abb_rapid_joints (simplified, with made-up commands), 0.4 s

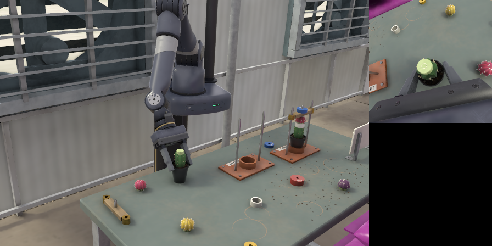R joints 35 58 88 87 30 55, 580 -228 60, 66 15 -74, 22 -97 1, 59. Torso joints 528. Camera 1603 -618 646, -86 34 -38, 36 93 3
MoveAbsJ [35.0,58.1,88.2,86.5,29.9,54.6], v10, fine, tool0;
g_MoveTo 59.4;
Set_torso [528.4];

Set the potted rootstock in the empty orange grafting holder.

MoveAbsJ [34.5,54.8,90.2,84.4,29.8,57.5], v40, fine, tool0;
g_MoveTo 57.5;
